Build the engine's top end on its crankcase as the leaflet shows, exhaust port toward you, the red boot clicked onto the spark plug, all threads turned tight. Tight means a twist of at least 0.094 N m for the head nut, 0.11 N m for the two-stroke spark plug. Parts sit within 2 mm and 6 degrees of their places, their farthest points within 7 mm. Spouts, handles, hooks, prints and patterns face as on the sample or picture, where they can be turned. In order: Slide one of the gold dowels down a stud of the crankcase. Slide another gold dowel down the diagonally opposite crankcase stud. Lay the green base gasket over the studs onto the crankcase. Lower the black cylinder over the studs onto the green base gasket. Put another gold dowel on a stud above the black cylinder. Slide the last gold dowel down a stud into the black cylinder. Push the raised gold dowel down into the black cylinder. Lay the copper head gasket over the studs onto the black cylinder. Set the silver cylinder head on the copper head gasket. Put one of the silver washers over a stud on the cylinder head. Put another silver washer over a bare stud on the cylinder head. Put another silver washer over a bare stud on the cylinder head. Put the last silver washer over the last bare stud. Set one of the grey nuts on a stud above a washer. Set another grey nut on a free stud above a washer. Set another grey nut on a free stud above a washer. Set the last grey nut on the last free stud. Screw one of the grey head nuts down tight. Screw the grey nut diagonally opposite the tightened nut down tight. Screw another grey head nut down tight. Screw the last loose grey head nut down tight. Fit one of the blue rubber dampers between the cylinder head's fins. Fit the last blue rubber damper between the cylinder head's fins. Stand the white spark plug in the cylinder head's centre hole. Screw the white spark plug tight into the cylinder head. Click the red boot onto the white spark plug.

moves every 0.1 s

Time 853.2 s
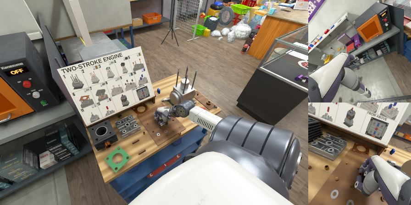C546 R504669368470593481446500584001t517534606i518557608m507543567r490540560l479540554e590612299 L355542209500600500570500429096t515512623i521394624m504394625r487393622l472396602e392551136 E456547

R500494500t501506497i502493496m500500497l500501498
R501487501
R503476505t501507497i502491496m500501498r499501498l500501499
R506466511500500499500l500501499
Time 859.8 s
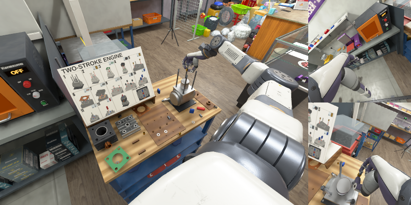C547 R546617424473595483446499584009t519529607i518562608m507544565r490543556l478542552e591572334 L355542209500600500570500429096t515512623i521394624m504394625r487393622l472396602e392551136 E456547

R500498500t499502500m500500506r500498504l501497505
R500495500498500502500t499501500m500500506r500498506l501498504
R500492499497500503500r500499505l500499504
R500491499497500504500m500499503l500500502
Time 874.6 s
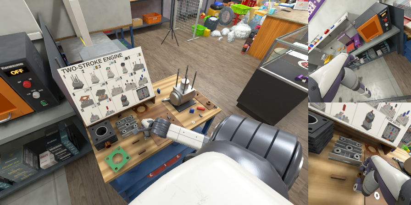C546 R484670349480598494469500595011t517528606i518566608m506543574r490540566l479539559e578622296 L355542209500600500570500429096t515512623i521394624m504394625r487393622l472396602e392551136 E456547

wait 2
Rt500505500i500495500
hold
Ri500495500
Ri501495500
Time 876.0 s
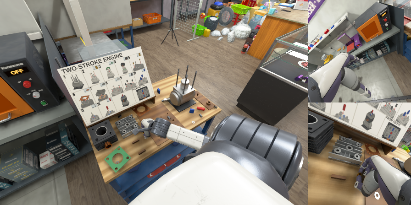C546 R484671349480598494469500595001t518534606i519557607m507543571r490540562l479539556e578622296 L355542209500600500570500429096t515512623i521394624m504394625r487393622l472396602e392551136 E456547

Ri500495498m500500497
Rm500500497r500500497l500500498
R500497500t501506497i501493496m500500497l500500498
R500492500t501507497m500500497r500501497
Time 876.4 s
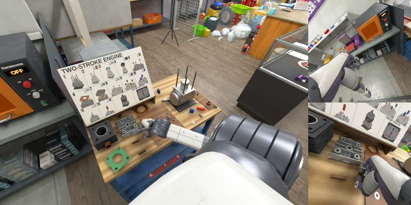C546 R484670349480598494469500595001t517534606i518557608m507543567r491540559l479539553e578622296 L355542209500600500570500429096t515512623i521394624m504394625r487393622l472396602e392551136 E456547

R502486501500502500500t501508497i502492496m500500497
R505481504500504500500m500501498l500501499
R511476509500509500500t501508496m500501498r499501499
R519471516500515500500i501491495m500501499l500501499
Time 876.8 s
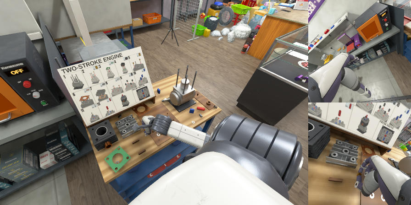C546 R486664351480598495474500597001t517534606i520556608m507544564r490541557l479540552e579621297 L355542209500600500570500429096t515512623i521394624m504394625r487393622l472396602e392551136 E456547

R525467521500520500500
R530463525500524500500r500501499l500501499e498500503
R532460527500526500500e495501507
R533459527500527500500e491501511
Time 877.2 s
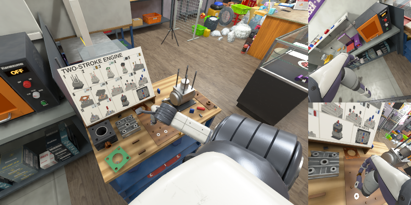C546 R495652358479598500499500600001t517534606i519556608m507544563r490542556l478541551e579621297 L355542209500600500570500429096t515512623i521394624m504394625r487393622l472396602e392551136 E456547

R533458527500527499500
R533458527500527499500
R532459528500527499500
R532459528500527500500
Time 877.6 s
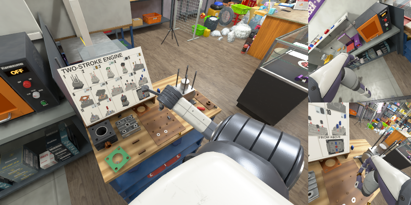C546 R509634370481598508538500593001t517534606i519556608m507544563r490542556l478542551e574622303 L355542209500600500570500429096t515512623i521394624m504394625r487393622l472396602e392551136 E456547

R529464524500524500500
R521474517500517499500
R514483512500512499500e494493517
R511486510500509499500e501489517
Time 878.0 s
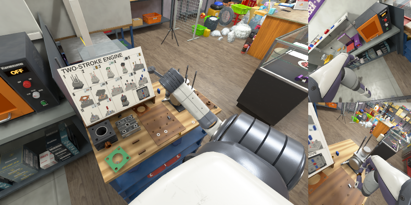C547 R518623378484598513560500580001t517534606i519556608m507544563r490542556l478542551e569621311 L355542209500600500570500429096t515512623i521394624m504394625r487393622l472396602e392551136 E456547

R510486510501509500500e514478522
R510486510501509500500e537452534
R514482513500512500500e549428543
R523474518499517499500e546409546
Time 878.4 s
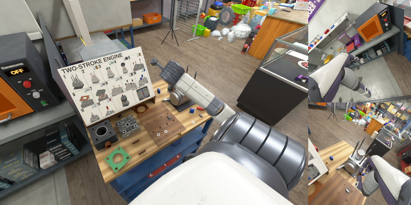C546 R522618382486598516570499572001t517534606i519556608m507544563r490542556l478542551e580605323 L355542209500600500570500429096t515512623i521394624m504394625r487393622l472396602e392551136 E456547

R529468524499522500500e532410539
R531467529500525501500e518423529
R530471530500524501500e508441520
R527479528500521501500e501462513
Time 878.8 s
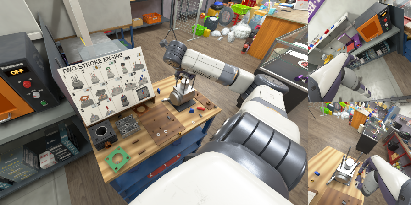C546 R534606393491598519588499547001t517534606i519556608m507544563r490542556l478542551e588575335 L355542209500600500570500429096t515512623i521394624m504394625r487393622l472396602e392551136 E456547

R523489524499516500500e499477508
R517500518499511500500e499486505
R510507512500507500500e500489503
R505510506e501493501
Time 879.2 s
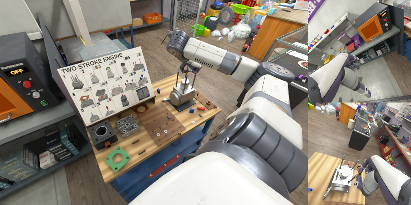C547 R541604400494598519595500531001t517534606i519556608m507544563r490542556l478542551e588568337 L355542209500600500570500429096t515512623i521394624m504394625r487393622l472396602e392551136 E456547

R501508502e501495500
R500505500
hold
R500501500
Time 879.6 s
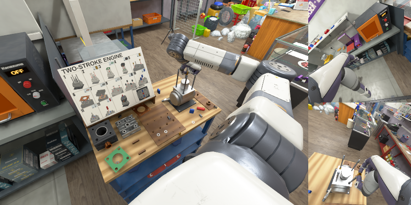C546 R541607401494598520595500530001t517534606i519556608m507544563r490542556l478542551e588567337 L355542209500600500570500429096t515512623i521394624m504394625r487393622l472396602e392551136 E456547

hold
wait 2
R500500500499500500500
R501500500497500499500
R501501499496500498500
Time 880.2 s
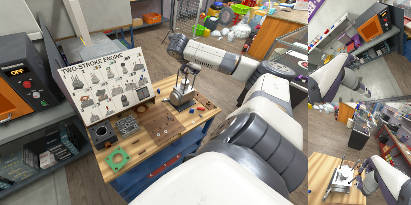C546 R541607401494598518595500531001t517534606i519556608m507544563r490542556l478542551e588567338 L355542209500600500570500429096t515512623i521394624m504394625r487393622l472396602e392551136 E456547

R500502499496500498500
R500504500497500498500e498500502
R500505500
R501506500
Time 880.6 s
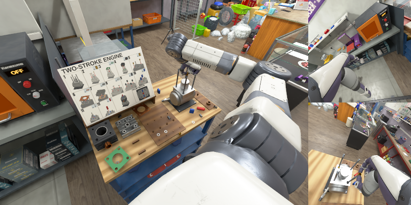C546 R542608400496599515595499531001t517534606i519556608m507544563r490542556l478542551e587568339 L355542209500600500570500429096t515512623i521394624m504394625r487393622l472396602e392551136 E456547

R500500500
hold
hold
hold
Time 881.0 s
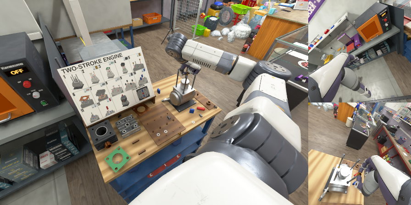C547 R542608400497599514595499531001t517534606i519556608m507544563r490542556l478542551e587568339 L355542209500600500570500429096t515512623i521394624m504394625r487393622l472396602e392551136 E456547

hold
hold
R501498500
R501497500
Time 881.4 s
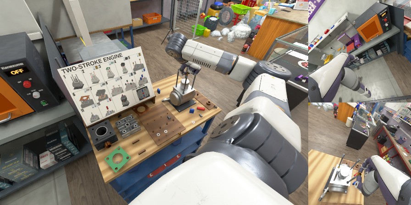C546 R542608400497599514595499531001t517534606i519556608m507544563r490542556l478542551e587568339 L355542209500600500570500429096t515512623i521394624m504394625r487393622l472396602e392551136 E456547

hold
hold
hold
Rt502508497r500501500
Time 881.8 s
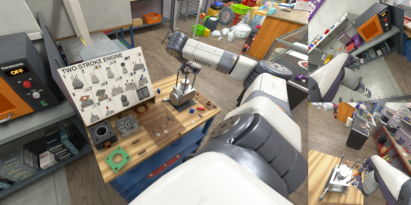C546 R542607400497599514595499531001t517534606i519556608m507544563r490542556l478542551e587567339 L355542209500600500570500429096t515512623i521394624m504394625r487393622l472396602e392551136 E456547

hold
hold
R500500500499500500500
R500501500498500500500
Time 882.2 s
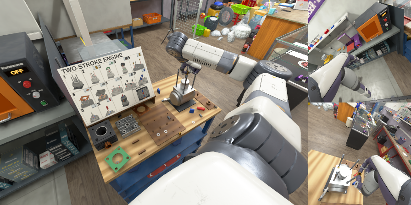C546 R542607400497599514595499531001t518534606i519556608m507544563r490543556l478542551e587567339 L355542209500600500570500429096t515512623i521394624m504394625r487393622l472396602e392551136 E456547

R500503500497500500500
R500505500
R500506500
R500506500
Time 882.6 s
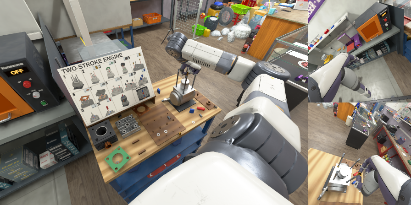C546 R542608400497599512595500531001t518534606i519556608m507544563r490543556l478542551e586569339 L355542209500600500570500429096t515512623i521394624m504394625r487393622l472396602e392551136 E456547

R500500500
hold
hold
hold
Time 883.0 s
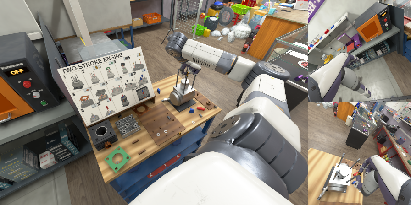C547 R542608400497599511595500531001t518534606i519556608m507544563r490543556l478542551e586569339 L355542209500600500570500429096t515512623i521394624m504394625r487393622l472396602e392551136 E456547

hold
hold
R500498500
R500497500
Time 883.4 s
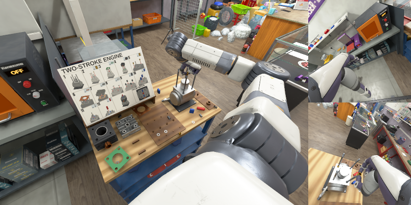C546 R542608400497599511595500531001t518534606i519556608m507544563r490543556l478542551e586569339 L355542209500600500570500429096t515512623i521394624m504394625r487393622l472396602e392551136 E456547

R500496500
hold
hold
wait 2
R500502500
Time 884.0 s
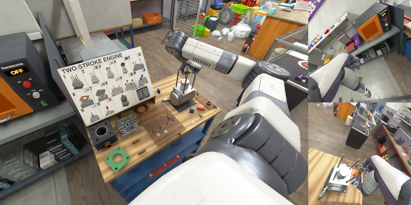C547 R542607400497599511595500531001t518534606i519556608m507544563r490543556l478542551e586568339 L355542209500600500570500429096t515512623i521394624m504394625r487393622l472396602e392551136 E456547

R501503499499500499500
R501505499
R501506500
R500507500
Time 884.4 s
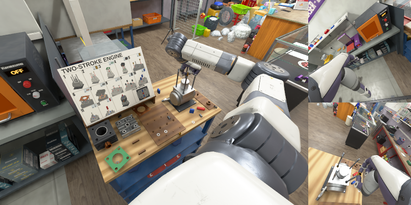C546 R542608400497599511595499531001t518534606i519556608m507544563r490543556l478542551e586569339 L355542209500600500570500429096t515512623i521394624m504394625r487393622l472396602e392551136 E456547

R500507500
R500506500
R500507500
R500507500
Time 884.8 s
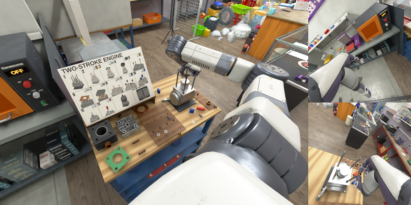C546 R542611400497599511595499531001t518534606i519556608m507544563r490543556l478542551e586569339 L355542209500600500570500429096t515512623i521394624m504394625r487393622l472396602e392551136 E456547

R500508500
R500507500
R500507500e501498500
R500507500
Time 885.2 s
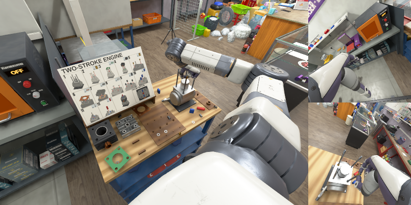C546 R542613400497599511595499531001t518534606i519556608m507544563r490543556l478542551e586570339 L355542209500600500570500429096t515512623i521394624m504394625r487393622l472396602e392551136 E456547

R500507500
R500507500
R500507500
R500507500
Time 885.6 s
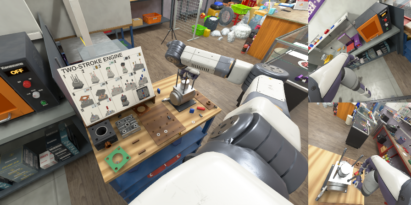C546 R542615400497599511595499531001t518534606i519556608m507544563r490543556l478542551e586570339 L355542209500600500570500429096t515512623i521394624m504394625r487393622l472396602e392551136 E456547

R500507500
R500506500
R500504500
R500500500t500508497
hold
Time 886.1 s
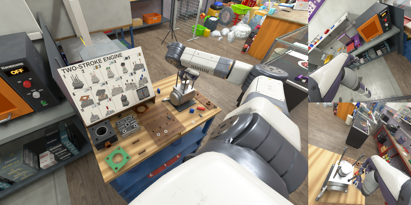C546 R542617400497599511595499531001t519534606i519556608m507544563r490543556l478542551e586570339 L355542209500600500570500429096t515512623i521394624m504394625r487393622l472396602e392551137 E456547

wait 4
Rt500506498i501494497
Rt500502499i500498499
Rt500499500i500501500
Rt500496501i500503500
Rt500495500i500505499
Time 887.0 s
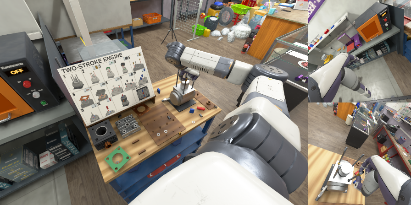C546 R542617400497599511595499531005t518531607i519558608m507544563r490543556l478542551e586570338 L355542209500600500570500429096t515512623i521394624m504394625r487393622l472396602e392551136 E456547

Ri500504500
Rt500500499i499504500m500499503r500499502l500499502
Rm500500506r500497504l500499503
R500499500501500500500m500500506r500498506l501497504
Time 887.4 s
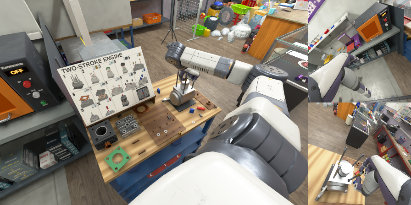C546 R542617400497599511595499531008t518530606i518563608m507544567r490541559l478541553e586570338 L355542209500600500570500429096t515512623i521394624m504394625r487393622l472396602e392551136 E456547

R500499500503501501500m500500506r500499504l501499505
R500498500506502502500m500499505
R499496500510503503500r500500502l500500503
R499494500513503504500t499500501m500500502r500500502
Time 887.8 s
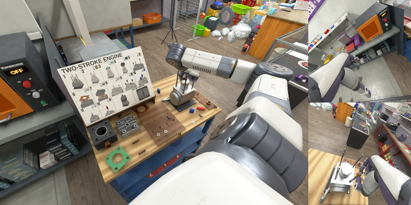C547 R542616400495598520596499528008t518530606i518563608m507543573r490540563l479539558e588568338 L355542209500600500570500429096t515512623i521394624m504394625r487393622l472396602e392551136 E456547

R499493499514503504500r500500502l500500502
R499494499513503504500r500500502
R499496500510503503500r500500502
R499498501506502502500
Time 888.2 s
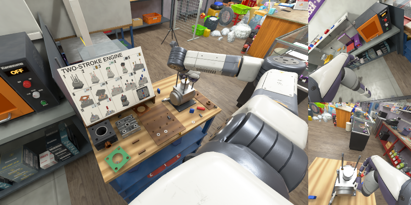C546 R541614401492593535597500524008t517530607i518563608m507543574r490540565l479539559e591562336 L355542209500600500570500429096t515512623i521394624m504394625r487393622l472396602e392551136 E456547

R500499501
hold
hold
Rt500501500i500499500
Rt500505500i500495500
